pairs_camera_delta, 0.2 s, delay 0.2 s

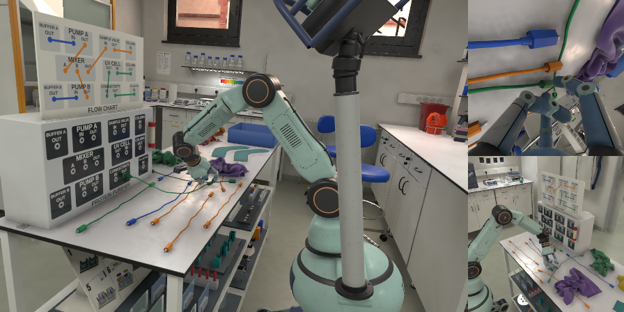R -108 106 1280, 30 59 75, 42 -79 45, 31, tips 0 28 102, 18 11 147, -18 10 147. Base. Camera 455, 8 -96 -25

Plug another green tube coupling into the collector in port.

position x=-1 y=+10 z=+4 rotation rx=+0.0 ry=+0.9 rz=+0.2 grip=+1 thumb thumb_x=+0 thumb_y=+0 thumb_z=+1 index index_x=+0 index_y=+0 index_z=+0 middle middle_x=-1 middle_y=+0 middle_z=+0 | base forward=+0 left=+0 turn_left=+0.0
